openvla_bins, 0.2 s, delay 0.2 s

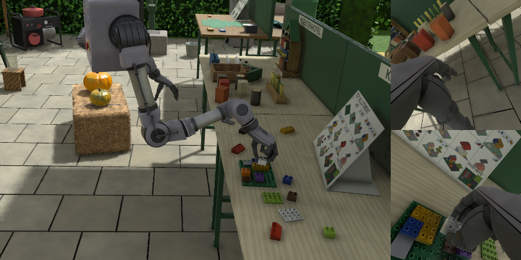R 257 106 1632, -4 91 40, 99 10 -12, 25, tips 15 26 124, 22 67 125, 5 66 125, -12 43 55, -28 40 51. L -161 -172 2335, -4 91 41, -95 9 -29, 96, tips 15 12 123, 26 -105 124, 5 -106 125, -16 -106 122, -40 -102 103. Base. Camera 819, 4 -91 -40

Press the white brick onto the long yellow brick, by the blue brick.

131 128 142 129 120 124 29 128 128 128 128 128 128 128 128 128 128 128 128 128 128 128 128 128 128 128 128 128 255 128 128 128 128 128 128 128 128 128 128 128 128 128 128 128 128 128 128
